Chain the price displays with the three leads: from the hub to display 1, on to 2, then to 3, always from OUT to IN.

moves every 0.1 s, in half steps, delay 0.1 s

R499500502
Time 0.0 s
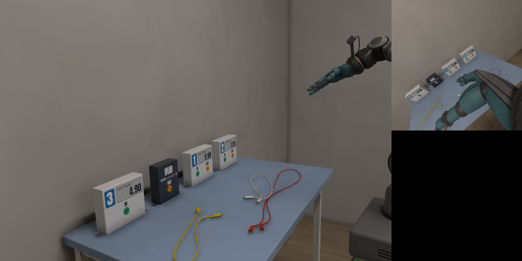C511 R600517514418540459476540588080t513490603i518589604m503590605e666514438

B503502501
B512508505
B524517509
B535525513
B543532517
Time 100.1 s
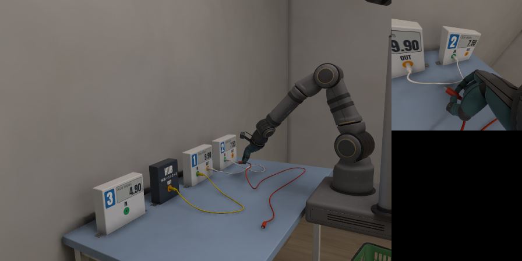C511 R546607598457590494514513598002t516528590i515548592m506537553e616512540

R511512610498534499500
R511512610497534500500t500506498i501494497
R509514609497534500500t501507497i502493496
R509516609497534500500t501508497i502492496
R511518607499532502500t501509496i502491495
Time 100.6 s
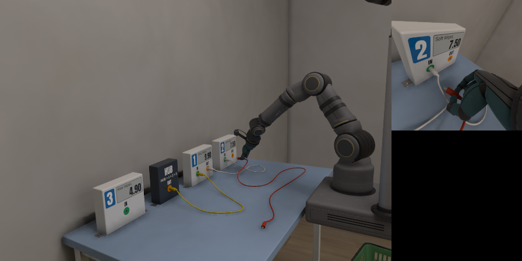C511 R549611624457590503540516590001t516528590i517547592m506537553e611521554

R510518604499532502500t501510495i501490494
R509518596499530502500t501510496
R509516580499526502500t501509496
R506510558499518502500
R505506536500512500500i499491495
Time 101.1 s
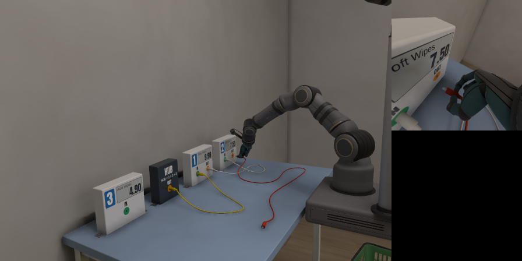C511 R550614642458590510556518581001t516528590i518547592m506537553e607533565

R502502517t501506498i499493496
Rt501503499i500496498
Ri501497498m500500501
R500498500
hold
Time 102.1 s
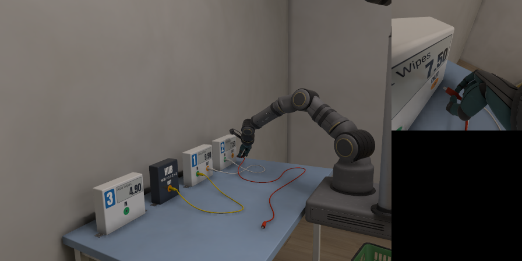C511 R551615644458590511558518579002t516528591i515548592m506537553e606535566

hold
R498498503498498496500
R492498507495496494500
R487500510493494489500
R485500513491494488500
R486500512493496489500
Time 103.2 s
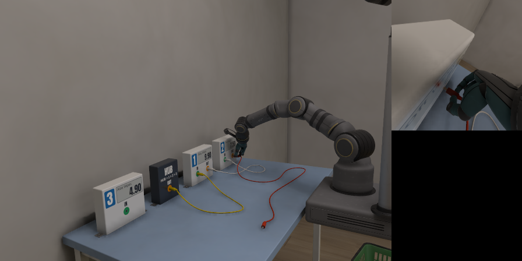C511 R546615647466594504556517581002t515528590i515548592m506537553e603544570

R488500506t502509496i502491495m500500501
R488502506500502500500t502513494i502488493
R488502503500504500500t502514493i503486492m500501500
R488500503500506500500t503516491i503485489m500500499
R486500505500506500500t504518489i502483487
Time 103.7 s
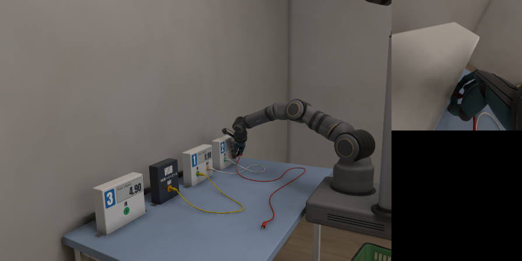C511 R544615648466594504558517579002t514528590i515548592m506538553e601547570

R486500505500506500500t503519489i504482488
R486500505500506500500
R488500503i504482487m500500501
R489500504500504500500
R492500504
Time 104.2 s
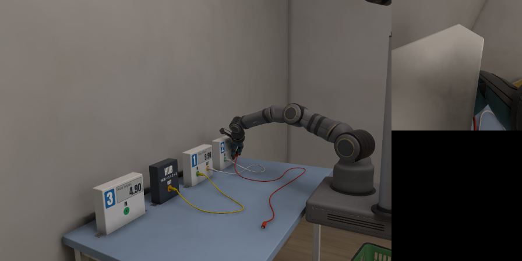C511 R542615649467594505562517577002t512528591i515548593m506538552e598551570

hold
Rt505520487i504481486
hold
R500500500t504515491i503487491
hold
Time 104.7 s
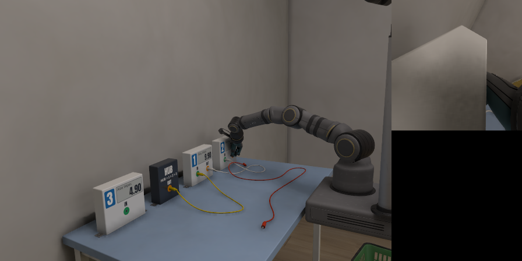C511 R541615649467594505562517577000t513534589i517542590m506538553e597552570

Ri503486490
Rt504516490
Ri503485489
hold
Rt503512493i502489492m500501498
Rt503509495i502493495
R504498498t502505496i501497496m500500499
R509498495t502496501i500507500m500497504
R517496488t501488501i498516501m500497508
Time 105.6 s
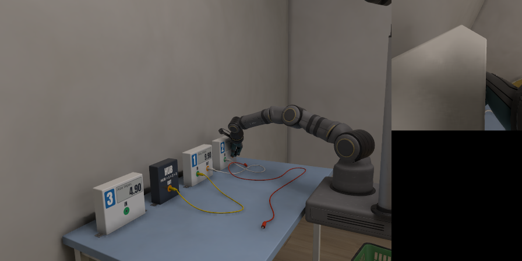C511 R542615649467594505562517576000t514534589i517542590m506538552e598551570

R528496481502502501500t500485502i497517502m500499507
R534496473504508501500m500500505
R539496467508516499500t500495500i499505500m500501505
R538496461511524499500
R538496458514532498500
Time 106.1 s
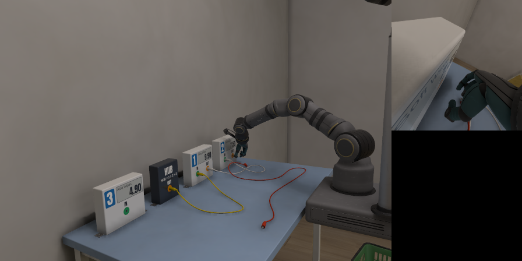C511 R550614642468593515570513570015t514520591i514559592m506536562e602539566

R536498457517536498500
R533498457518538496500t500501500i500499500
R529498462519534495500
R526498467516532495500
R522498474511524496500
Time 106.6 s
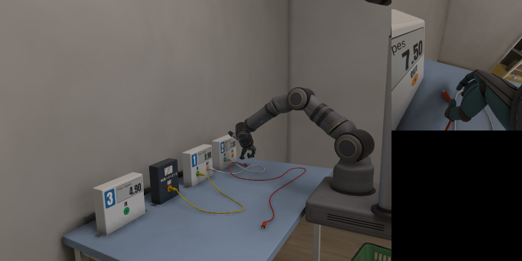C511 R557614634476591534586503551014t514521591i514558591m506537562e599532558

R515498481508516496500
R507498491504510498500
R502500497
hold
hold
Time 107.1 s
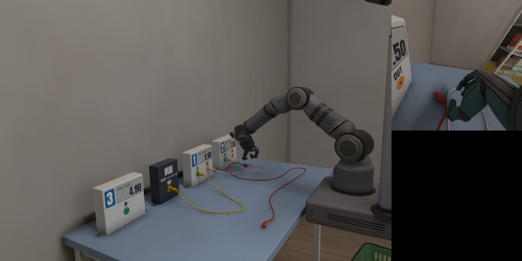C511 R559613632480590539590500544014t514521591i514558591m506537562e598532557

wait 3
R498506506t500498500i500502500
R495514514
R489526524
R485536532501502498500
R487540530
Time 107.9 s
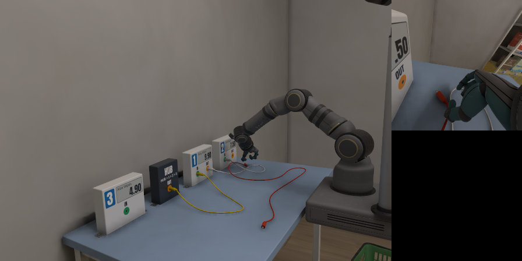C511 R558618635481590539590500544016t514519591i514560592m506537562e596537560

R490538523
R494530511500500500500
R499524504
R499514502
R500510500
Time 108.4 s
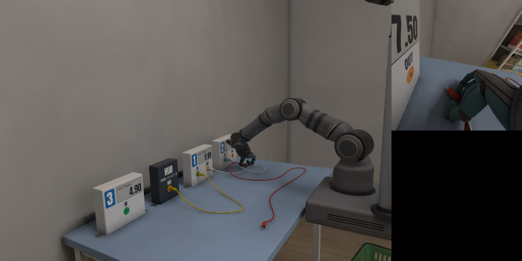C511 R556625638482590540590500543016t514519591i514560592m506537562e593544562

hold
hold
Ri499500500
hold
hold
Rt500505500i500495500
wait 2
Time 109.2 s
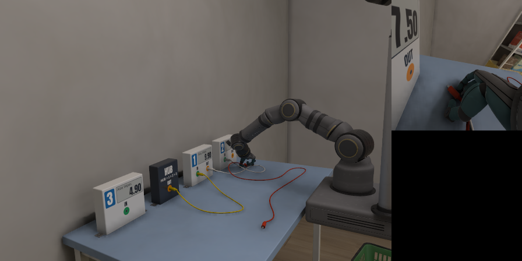C511 R556625638481590540590500543012t515522590i514556591m506537562e593544562

R502502501i501496500
Ri500496501
Rt499502501i500496501
Rt499503500i500496500
Rt500503500i501496500
Rt500503500
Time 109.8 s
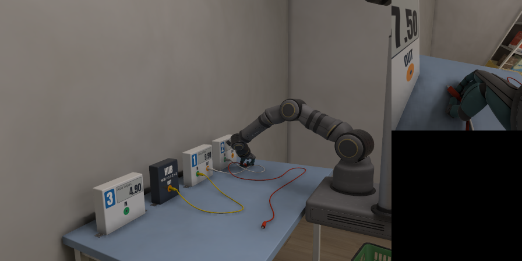C511 R556625638481590540590500543005t515525590i515550592m506537562e593544562

Rt500499500i500499500
Rt500505498i501494497m500500499
Rt501512494i502488493m500500497
Rt501517491i503485489
Rt501514493i502488492m500500497
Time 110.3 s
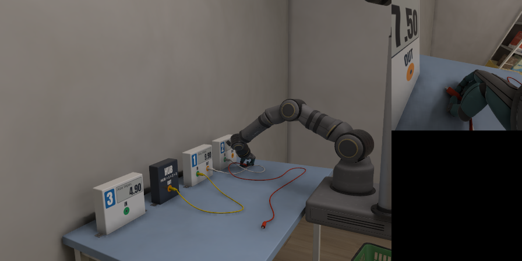C511 R556625638481590540590500543001t515528589i517547591m506537560e593544562

Rt501510496i501490494m500500497
Rt502506499i501493498
Rm500500497
Ri500492496
Rt502508497i500491495m500500497
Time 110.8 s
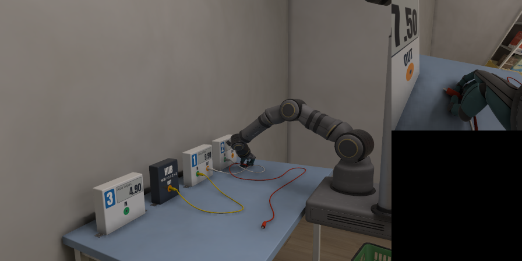C511 R556625638481590540590500543001t515528590i517547592m506537556e593544562

hold
Rm500500498
Rt502509496i502491494m500501498
R500498500
R500494500
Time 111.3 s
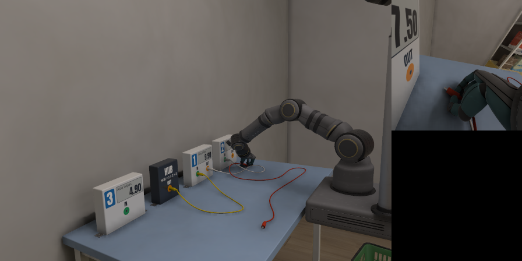C511 R556625638481590540590500543001t515528590i516547591m506538553e593544562

R499482502500498500500t501508497i501492496
R499468502499496502500t501505498i501494497
R499456504498490503500t501503499i501496498
R497448508496482505500
R494450511495474506500
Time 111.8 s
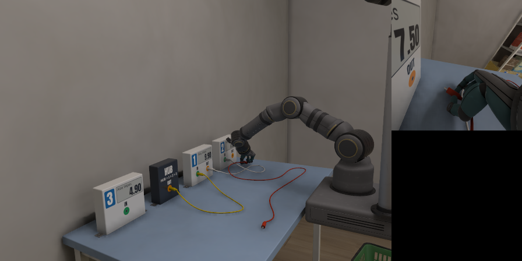C511 R556619639479590538588501547002t515527590i516547592m506538553e596539561

R492456514494466508500
R491468515492462507500
R491480515491462508500
R491494515491462508500
R492504517489462507500
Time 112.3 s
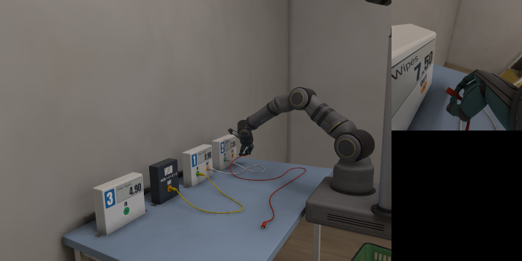C511 R553611642464590523570510571003t515527590i516547592m506538553e604532562

R492512517491464505500
R493516515492468504500t501505498
R494514511495476504500
R495512506495484504500
R498506503498492503500
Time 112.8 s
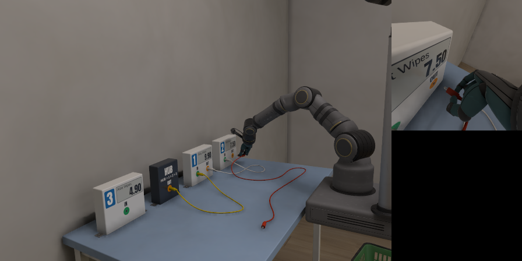C511 R551614644458590509552516584002t515527590i516547592m506538553e609534567

R499504502499496502500
hold
hold
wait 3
R498498503
R494498505502498501500
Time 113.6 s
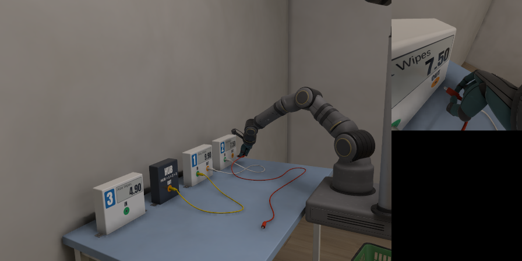C511 R551615644456590508550517585002t515527590i516547592m506538553e610534567

R488500509500496503500
R484500511502496504500
R483500512
R483500509502498501500
R485498509
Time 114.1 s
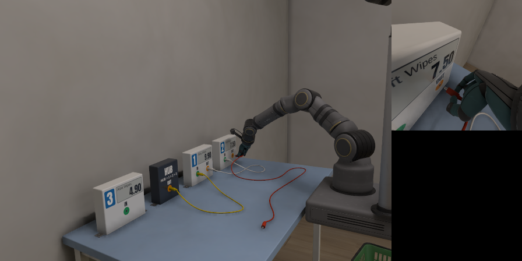C511 R548615646455589507548517586002t515527590i516547592m506538553e609537569

R488498509
hold
R495500504
Ri500495497
Rt502507498i501494496
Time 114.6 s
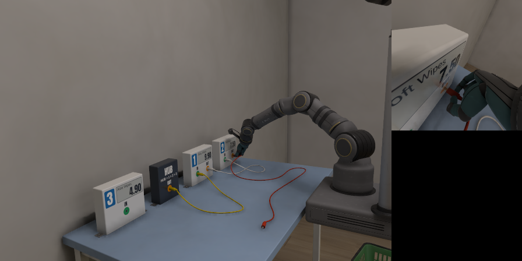C511 R546615648455589507548517586002t515527590i516547591m506538553e608539569

Rt502508497i502493496
Rt502510496i502491495
Rt502511495i502490494
Rt502512495i501488493
Rt502511495i501489493
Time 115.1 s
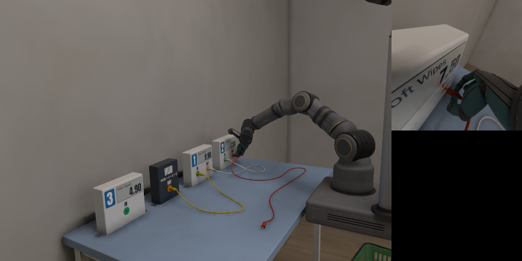C511 R546615648455589507548517586001t515528590i515547591m506538553e608539569

Ri502490494
hold
R496498502
R493498502t503514493i501486490
R490498503t503516492i501484489
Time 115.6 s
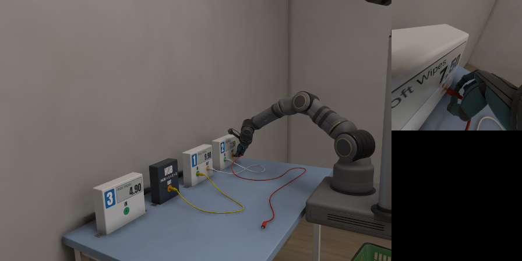C511 R546615648455589507548517586001t515528589i518547591m506538553e608539570

R488498503500502500500t504517491i502483488
R485498503500506500500
R482500504498508499500
R479500504498510499500
R479500504498510499500
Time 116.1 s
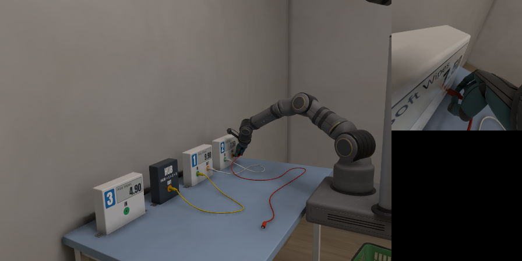C511 R545615648456589509551517584001t513529589i516547591m506538553e606541570

R476500504498510499500
R478500503498508499500t504517491i504484489
R480498502500506500500
hold
R482500504
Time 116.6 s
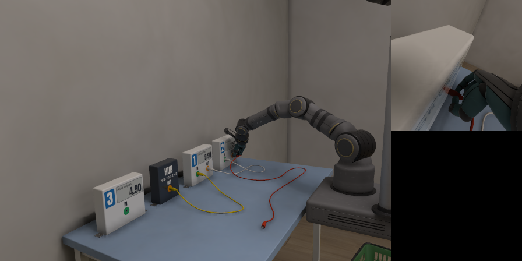C511 R543615649457590511558517580000t512529589i515547591m506538553e603544570

hold
hold
R492498501
R497498500t504512494i503487492
R497498500t501504498i501495498
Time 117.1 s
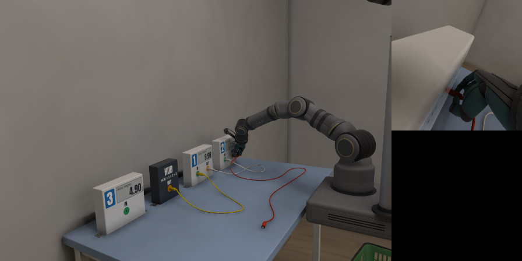C511 R543615649457590512558517580000t511530589i515547591m506538553e603543570

R497500500t500499500i500501500
Rt500499500
Rt500499500i500501500
Rt500498500i500501499
Rt500494500i499507499m500500501
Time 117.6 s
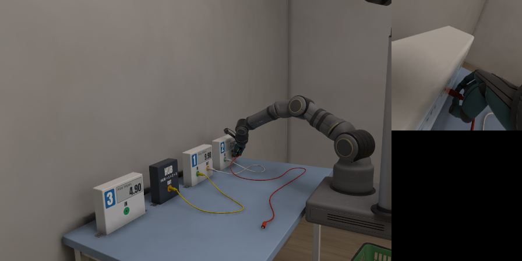C511 R543615649457590511557517580003t511527589i515550592m506538553e603543570

Rt502491502i499509500m500499505
Rt503494501i499508500m500498506
Rt503498501i500503500m500499506
R500498500t502501500m500500505
R500496500i500499500
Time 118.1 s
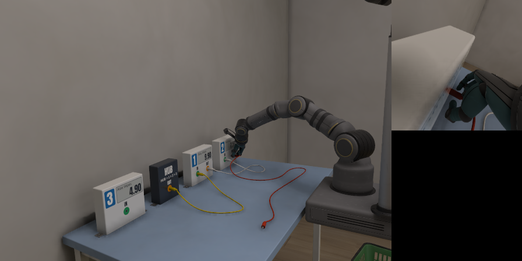C511 R543615649457590511557517580014t514520590i514558591m506536560e603543570

R502490501
R506484499502500501500m499500502
R512476497505500504500e507470485
R520470490511500509500
R528468484517500514500
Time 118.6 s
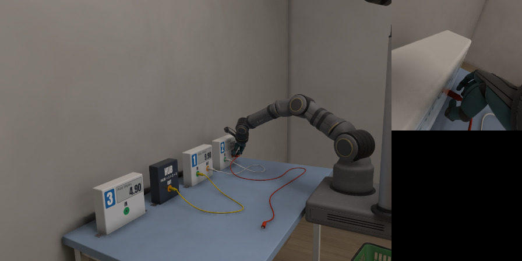C511 R545611648455588514557516581013t514521590i514558591m505536563e605538567

R533468477521500516500
R534472476522500517500
R528480481517500514500
R518488486513500510500
R508492493
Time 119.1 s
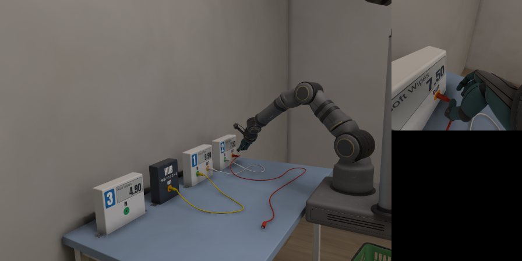C511 R551605644445580526555511583013t514521590i514558591m505536563e607526558

hold
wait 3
R502500501
hold
hold
B500496500
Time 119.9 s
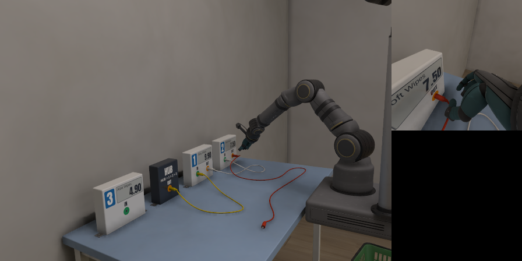C511 R551604644445579527555510583013t514521590i514558591m505536563e607525557

B499485500
B497473500
R504502505499500502500 B497470500
R503500502 B498479500
hold
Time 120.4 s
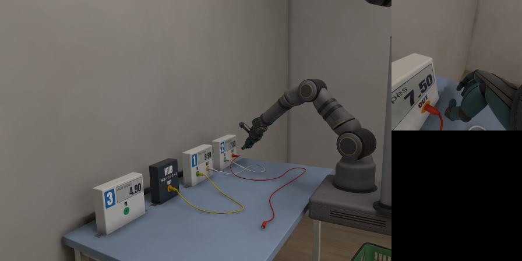C511 R559605653444578527555511583013t514521590i514558591m505536563e614525565

hold
hold
hold
hold
hold
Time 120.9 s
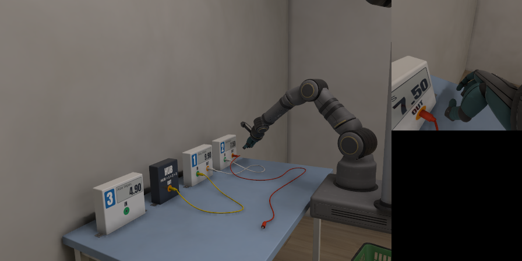C511 R558604652444578527555510583013t514521590i514558591m505536563e614525565

hold
R499500489502496501500
R500500474502492504500
R498502448505484509500
R499504426507478511500
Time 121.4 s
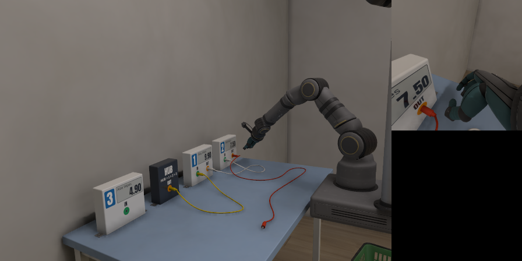C511 R558605646440576526549510587013t514521590i514558591m505536563e614523562

R499508410506474512500e522464462
R498508408506474512500
R498506405506472515500
R494504394508468516500
R491502384506462518500
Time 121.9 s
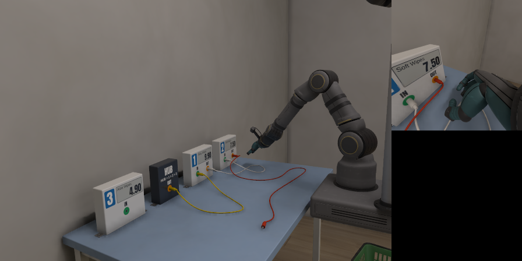C511 R557606623428568515527509596013t514521590i514558591m505536563e623516556

R491502379505460516500
R488502379503460515500
R484500381503460512500
R473500385503458510500
R462500389501456508500
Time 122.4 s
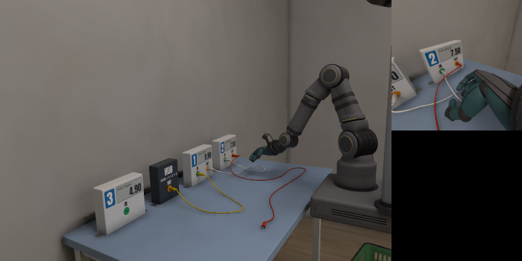C511 R554606597420560494498507600013t514521590i514558591m505536563e629512552

R454500393502456507500
R449500392502456504500
R451500391503458500500
R454498390502460497500
R458498388505462494500
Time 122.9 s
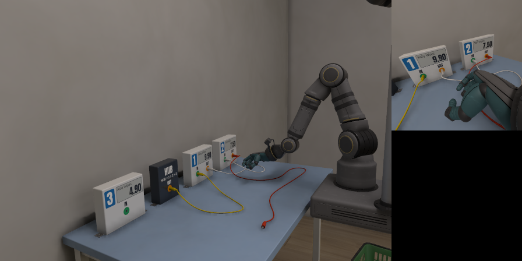C511 R542606568427560467462505593013t514521590i514558591m505536563e627512551

R463498385506462492500
R467500383507464491500
R475502382507464491500
R482502380510466490500
R493502378511466489500
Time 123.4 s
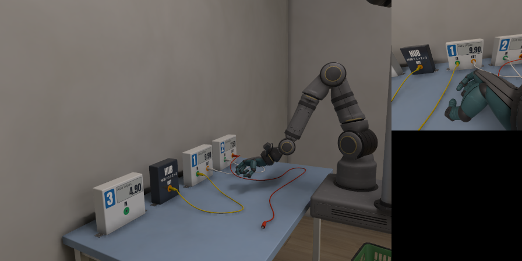C511 R537607542441567454440503580013t514521590i514558591m505536563e623511544

R500504376513466487500
R506506378514468488500
R509508381515468487500
R515510383517466488500
R523512386520466488500
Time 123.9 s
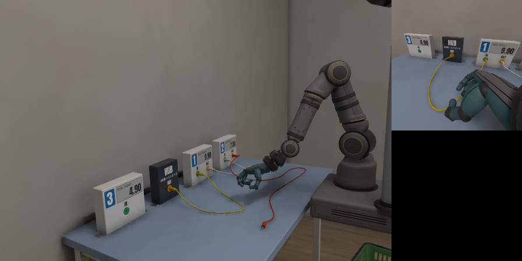C511 R539608514462577450421501562013t514521590i514558591m505536563e622510535

R530514389521466489500
R534516395521466489500
R534516405521468489500
R530514422517474491500
R521510443513482493500
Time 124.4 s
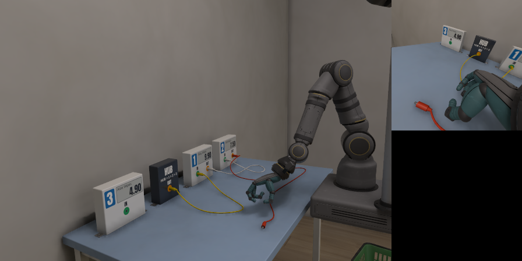C511 R547613489482589457408500539013t514521590i514558591m505536563e620510528

R514506465508488496500
hold
hold
hold
hold
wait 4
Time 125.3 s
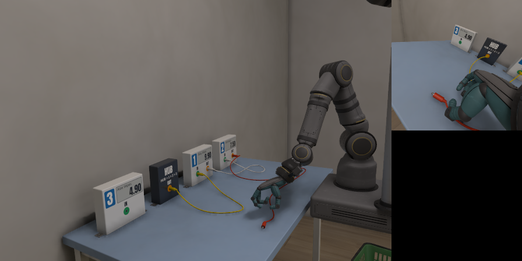C511 R548613486484590459406500535013t514521590i514558591m505536563e619510527

hold
R498498503
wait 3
R498506496
R495514491
R489526481500502500500
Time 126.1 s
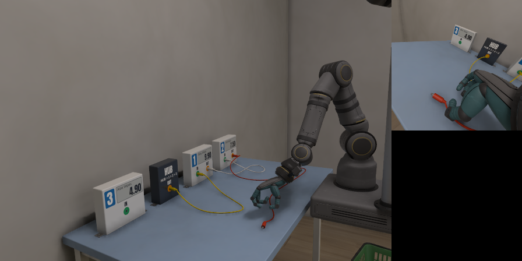C511 R548614485484590459406500535013t514521590i514558591m505536563e617511527

R485536473
R487540475
R492540481498502499500
R496532492
R498522499
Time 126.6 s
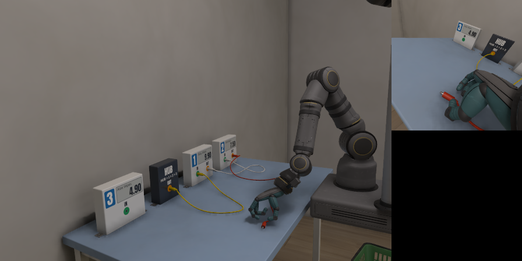C511 R545622480484590459407500536013t514521590i514558591m505536563e605517526

R499514502
R502508501
hold
hold
Rt500500501i500501501
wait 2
Rt500505501i500496501
hold
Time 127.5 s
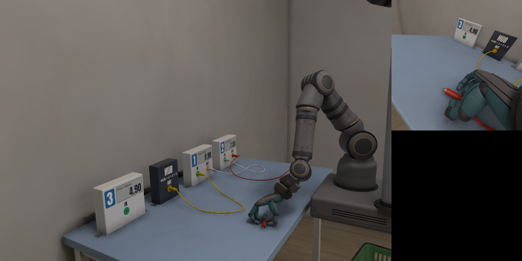C511 R545625480484590459407500537012t515522590i515557591m505536563e603518527

Rt500504500i500495500
Ri501495500
Rt499502500i500495500
Ri500495500
Rt499502500i500496500
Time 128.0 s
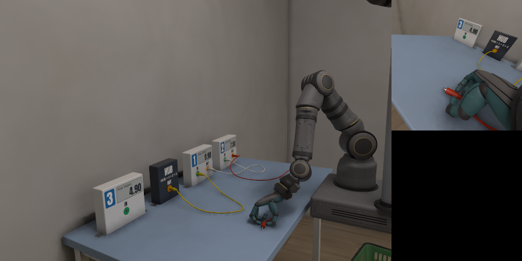C511 R545625480484590459407500537004t515526590i515551591m505536563e603518527

Rt499503500
Rt500501499i501497499m500500499
Rt501508496i502491495m500500498
Rt501514492i503486491m501500497
Rt502516491i503485490
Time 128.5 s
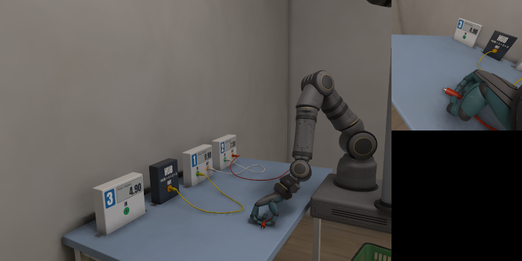C511 R545625480484590459407500537001t515528589i516547590m505536561e603518527

Rt502517491i503485491m500500497
Rt502516492m500500497
Rt501515492i503486492
Rt501514492i503487492m500500497
Rt501513493i503488493
